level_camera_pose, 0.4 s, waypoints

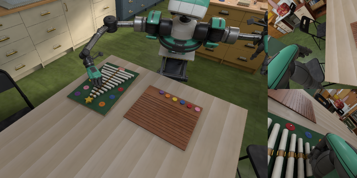R -208 719 758, 10 98 -15, 58 -18 -79, 0, tips 21 43 80, 18 45 124, 6 43 74, -10 40 66, -23 39 60. L 605 442 627, -1 100 0, 8 0 100, 96, tips 15 12 123, 21 -106 124, 4 -106 125, -13 -107 122, -28 -104 102. Base. Camera 760, 1 70 71, 100 -2 0
R448680439510598485558482421000t500500500i500500500m500500500r500500500l500500500 L651611407499600500508500600096t500500500i500500500m500500500r500500500l500500500 B500500500

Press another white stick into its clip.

R446678438509599487559484421000i499505502 L651610406500600500508500600096
